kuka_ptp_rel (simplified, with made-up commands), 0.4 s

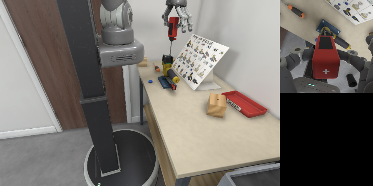R joints -58 -2 -35 126 -22 66 73, 409 136 1172, 1 -3 -100, 40 -91 3, 35, tips 0 -32 157, 30 95 176, 0 26 159, -30 94 176. Torso joints 860. Base. Camera -32 -681 1295, 22 81 -54, 96 -28 -1

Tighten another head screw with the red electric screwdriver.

PTP_REL {A1 -0.04, A2 -2.64, A3 0.78, A4 -0.98, A5 -2.86, A6 3.53, A7 -1.33}
GRIP(19.8)
